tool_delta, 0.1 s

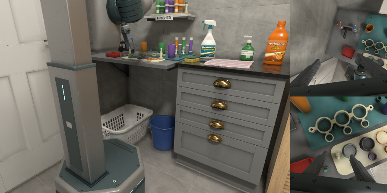R -118 139 1477, 26 96 11, 40 0 -92, 78. L -229 -241 1576, -21 95 24, 95 25 -16, 128. Base. Camera 1093, 0 35 94, 100 1 0

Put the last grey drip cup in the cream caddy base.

R523503471501503497500 L500500500 B500500500
